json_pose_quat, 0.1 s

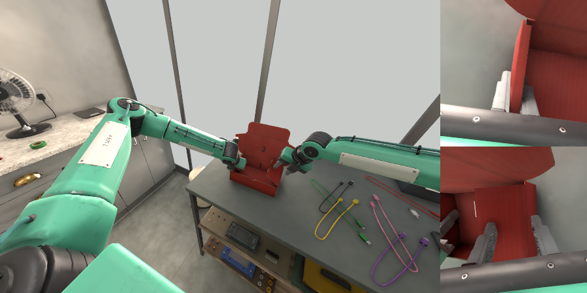R 677 2 103, 31 34 -89, 7 -94 -34, 47. L 693 209 19, 55 -3 -83, -6 -100 0, 9. Base. Camera 134 39 547, 74 36 -56, 44 -90 0
{"right": {"position": [0.677, 0.002, 0.103], "rotation": [0.175, -0.972, -0.005, -0.160], "gripper": 0.047}, "left": {"position": [0.693, 0.209, 0.019], "rotation": [0.007, 0.957, -0.028, 0.289], "gripper": 0.009}, "base": [0.000, 0.000, 0.000]}

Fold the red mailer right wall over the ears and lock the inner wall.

{"right": {"position": [0.677, 0.008, 0.087], "rotation": [0.174, -0.965, -0.012, -0.197], "gripper": 0.051}, "left": {"position": [0.695, 0.209, 0.014], "rotation": [0.008, 0.953, -0.029, 0.301], "gripper": 0.000}}
